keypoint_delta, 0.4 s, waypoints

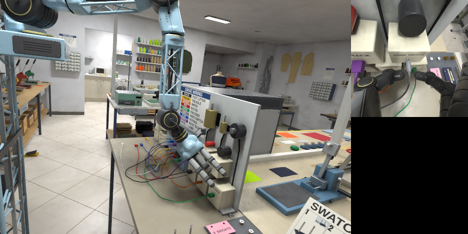R 174 402 775, 66 75 8, 28 -14 -95, 19, tips 0 -22 158, 30 125 157, 0 20 160, -30 125 157. Base. Camera 565, 3 24 97, 99 -11 0

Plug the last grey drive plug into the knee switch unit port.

R501499503495506497494504488t500500500i500500501m500500500r500500500 B500500500
